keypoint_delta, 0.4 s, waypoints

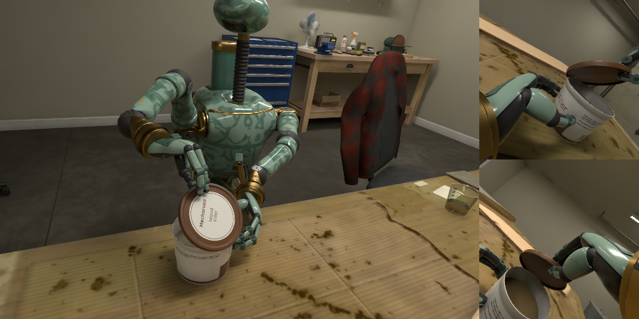R -41 271 430, 51 71 -47, 53 -70 -48, 2, tips 13 28 103, 17 42 104, 3 42 105. L 3 377 452, -74 17 -64, -65 0 76, 54, tips 13 -11 105, 18 -78 105, 3 -76 105. Camera 433, 4 44 90, 100 -9 0

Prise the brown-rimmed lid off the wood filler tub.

R514471486508490493503495498t500512497i500489496m501493498 L499500500511500487486500515t500496499i500507500m500505500
